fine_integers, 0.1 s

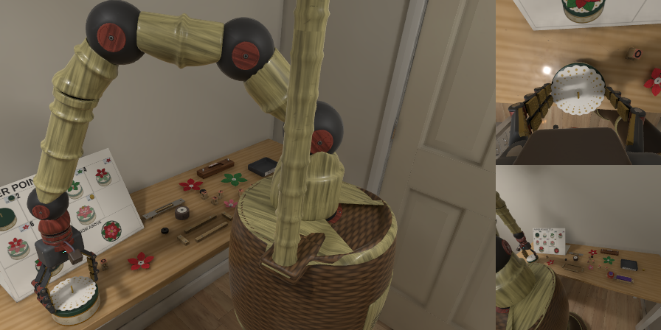R 479 374 861, 0 0 -100, -4 -100 0, 110. Camera -257 674 1612, 50 -73 -47, -81 -58 4
47942,37384,86110,31388,-603,-52,10972

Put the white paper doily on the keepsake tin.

47981,37421,85866,31379,-604,-64,11984
